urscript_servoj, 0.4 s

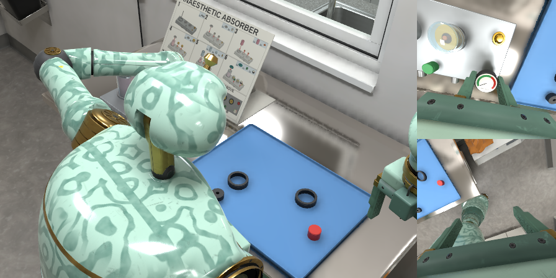R joints 141 61 -95 118 -109 141 -170, 331 -279 361, 0 0 -100, -5 -100 0, 110. L joints 57 92 -61 116 116 -97 64, 350 460 81, 0 0 -100, 16 -99 0, 42. Torso joints 356. Base. Camera -208 -497 993, 44 61 -66, 81 -58 0
servoj([2.4622, 1.0728, -1.6666, 2.0568, -1.8949, 2.4582, -2.9719]) # right
rq_move(0) # right
servoj([0.9997, 1.6004, -1.0661, 2.0320, 2.0178, -1.6854, 1.1106]) # left
rq_move(157) # left
set_torso([0.356])
set_base([0.000, 0.000, 0.0000])

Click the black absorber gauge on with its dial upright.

servoj([0.9848, 1.5931, -1.0792, 2.0269, 1.9893, -1.6544, 1.1008]) # left
rq_move(183) # left
